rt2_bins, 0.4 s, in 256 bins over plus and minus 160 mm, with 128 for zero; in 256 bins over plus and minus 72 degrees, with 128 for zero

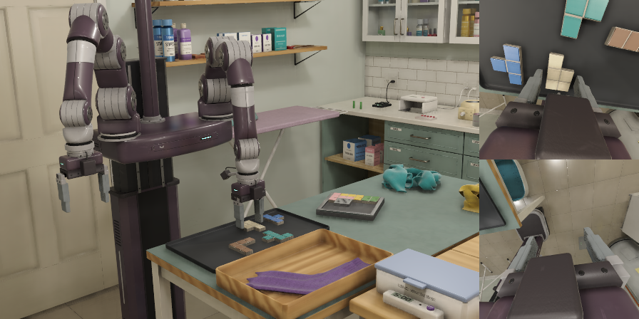R 323 -434 196, 0 0 -100, 0 -100 0, 94. L 374 53 27, 1 0 -100, -1 -100 0, 64. Base. Camera 1657 -1014 656, -75 61 -25, 64 77 -4

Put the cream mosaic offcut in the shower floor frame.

0 128 128 128 128 128 128 0 128 128 124 128 128 128 80 128 128 128
